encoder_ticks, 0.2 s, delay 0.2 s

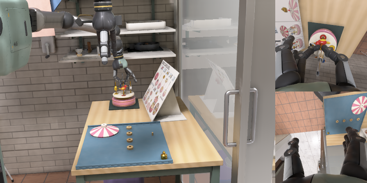R joints 138 30 -119 112 -72 37 77, 474 -152 443, 0 0 -100, 0 100 0, 126, tips 0 -75 145, 23 74 147, 0 74 147, -23 74 147. L joints 85 76 -102 74 -68 3 92, 487 621 165, 11 1 -99, -99 -7 -11, 1, tips 0 9 144, 23 -78 145, 0 -9 146, -23 -78 145. Torso joints 871. Base. Camera 570 -1144 591, 0 96 -27, 100 -1 -4
3620,2391,691,3326,1225,2464,2925,126,0,-75,145,23,74,147,0,74,147,-23,74,147,3020,2917,891,2886,1277,2081,3099,1,0,9,144,23,-78,145,0,-9,146,-23,-78,145,871,0,0,2048

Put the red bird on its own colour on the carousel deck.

3620,2391,691,3326,1225,2464,2925,126,0,-75,145,23,74,147,0,74,147,-23,74,147,3010,2913,890,2881,1288,2083,3096,0,0,3,142,23,-78,145,0,0,142,-23,-78,145,871,0,0,2048
